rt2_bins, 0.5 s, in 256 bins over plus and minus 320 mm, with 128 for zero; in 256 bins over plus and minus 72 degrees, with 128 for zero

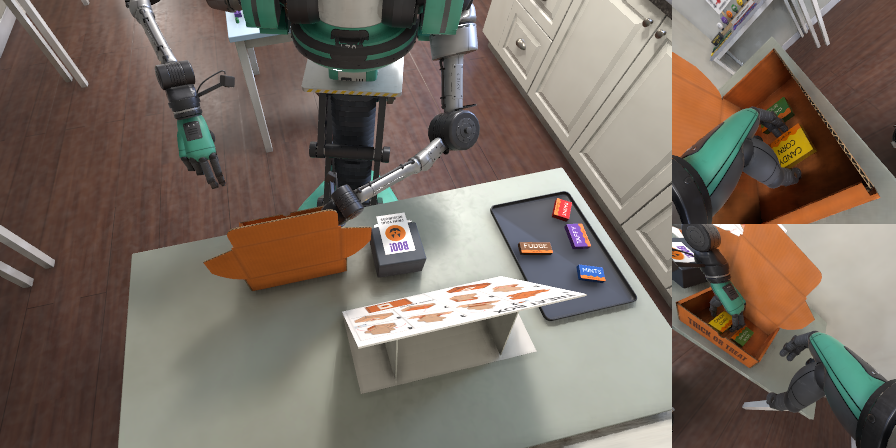R 399 -289 225, 2 1 -100, 92 39 2, 62, tips 15 8 125, 23 85 126, 6 86 125, -10 40 66, -22 39 60. L 474 -70 18, 0 1 -100, -34 94 1, 61, tips 16 -9 125, 23 -86 126, 6 -85 125, -10 -40 62, -21 -39 55. Base. Camera 936 91 927, -51 -9 -86, -12 99 -4

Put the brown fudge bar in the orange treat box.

0 128 128 128 128 128 128 90 128 128 128 128 128 128 128 128 128 128 128 128 128 128 128 126 133 166 128 128 130 96 128 128 128 128 129 128 128 128 128 128 128 129 128 128 129 128 128 128
